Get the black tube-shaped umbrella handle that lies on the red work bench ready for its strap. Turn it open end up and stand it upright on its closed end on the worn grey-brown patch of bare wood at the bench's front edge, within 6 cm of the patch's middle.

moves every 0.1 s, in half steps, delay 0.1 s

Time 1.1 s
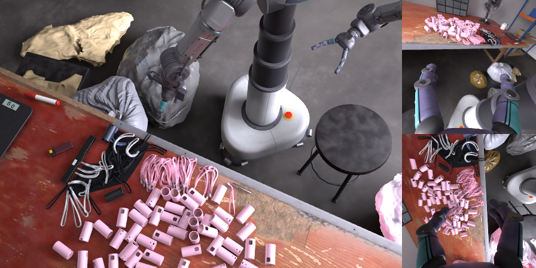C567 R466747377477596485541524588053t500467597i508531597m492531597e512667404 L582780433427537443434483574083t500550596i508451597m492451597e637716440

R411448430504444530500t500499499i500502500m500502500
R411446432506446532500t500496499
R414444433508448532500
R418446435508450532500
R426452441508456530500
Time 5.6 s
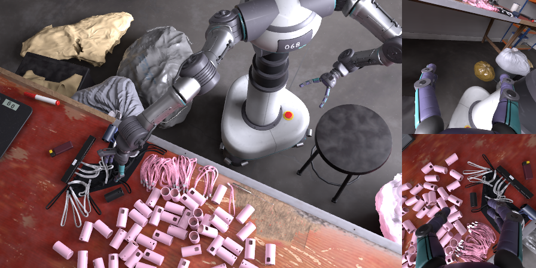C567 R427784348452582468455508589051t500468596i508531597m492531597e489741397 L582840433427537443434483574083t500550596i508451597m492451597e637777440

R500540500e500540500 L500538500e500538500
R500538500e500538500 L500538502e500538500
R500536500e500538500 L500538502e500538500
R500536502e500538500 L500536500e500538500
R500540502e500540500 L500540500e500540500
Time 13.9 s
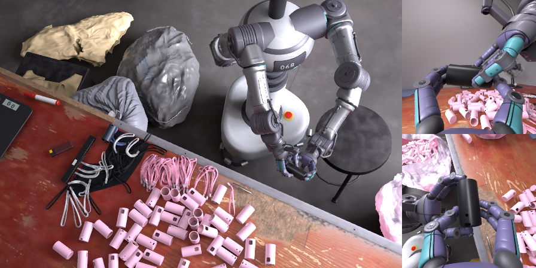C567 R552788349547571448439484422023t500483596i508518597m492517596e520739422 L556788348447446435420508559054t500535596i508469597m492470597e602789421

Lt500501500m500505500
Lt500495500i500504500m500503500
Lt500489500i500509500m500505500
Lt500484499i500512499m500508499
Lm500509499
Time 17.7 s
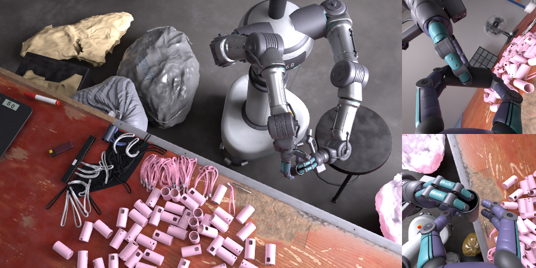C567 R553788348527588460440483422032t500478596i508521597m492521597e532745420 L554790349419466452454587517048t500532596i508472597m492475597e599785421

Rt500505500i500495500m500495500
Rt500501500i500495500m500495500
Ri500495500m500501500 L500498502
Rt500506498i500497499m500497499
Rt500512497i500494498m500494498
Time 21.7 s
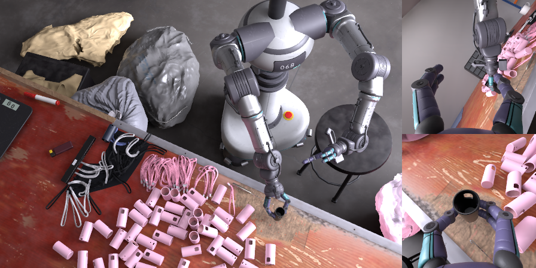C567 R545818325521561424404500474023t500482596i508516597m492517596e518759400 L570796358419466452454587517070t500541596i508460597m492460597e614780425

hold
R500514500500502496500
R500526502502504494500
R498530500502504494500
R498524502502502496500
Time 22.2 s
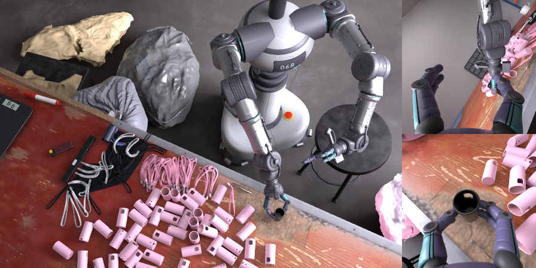C567 R545821325521561424403502475023t500482596i508516597m492517596e515761398 L570796358419466452454587517070t500541596i508460597m492460597e614780425

R498518502502502498500
R500512500500502498500
R502506500
R500502500
hold
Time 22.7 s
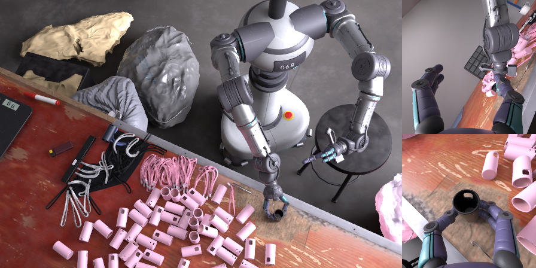C567 R545825325521561423403504476023t500482596i508516597m492517596e513765396 L570796358419466452454587517070t500541596i508460597m492460597e614780425

hold
Rt500507498i500495498m500495499
Rt500500501i500499500m500499500
Rt500499500i500501500m500501500
hold
Rt500500499i500501500m500501500
Rt500499500i500501500m500501500
Rt500495500i500505500m500505500
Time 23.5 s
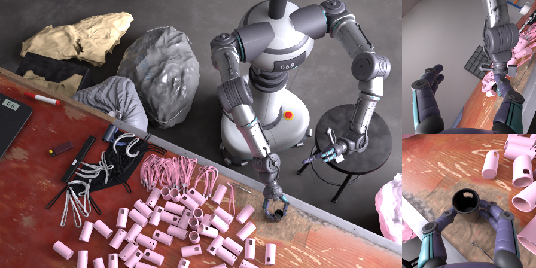C567 R545825325521561424403504476027t500480596i508518597m492518597e513765396 L570796358419466452454587517070t500541596i508460597m492460597e614780425

Rt500492500i500509500m500508500
Rt500491500i500510500m500510500
Rt500494500
hold
hold
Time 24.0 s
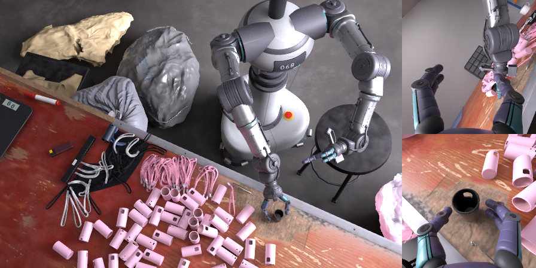C567 R545825325521561424403504476047t500470596i508528597m492528597e513765396 L570796358419466452454587517070t500541596i508460597m492460597e614780425

R497490510
R494474524
R490450537
R487428545
R485416547
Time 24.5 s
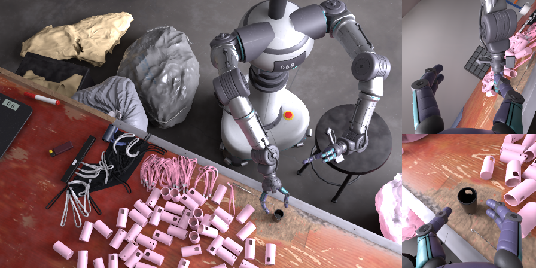C567 R543818331521561423403504476048t500470596i508529597m492529597e510759399 L570796358419466452454587517070t500541596i508460597m492460597e614780425

R487416543
R488424537
R492436531
R493456520
R497480510
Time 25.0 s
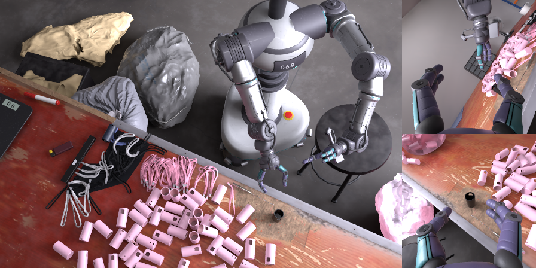C567 R541798341521561423403504476048t500470596i508529597m492529597e513742415 L570796358419466452454587517070t500541596i508460597m492460597e614780425

hold
hold
hold
hold
hold
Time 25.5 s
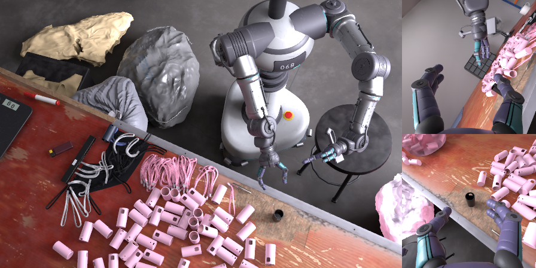C567 R540797342521561424403504476048t500470596i508529597m492529597e515741418 L570796358419466452454587517070t500541596i508460597m492460597e614780425

hold
hold
hold
hold
hold
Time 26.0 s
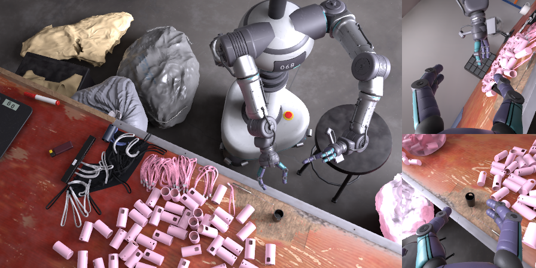C567 R540797342521561424403504476048t500470596i508529597m492529597e515741418 L570796358419466452454587517070t500541596i508460597m492460597e614780425

done
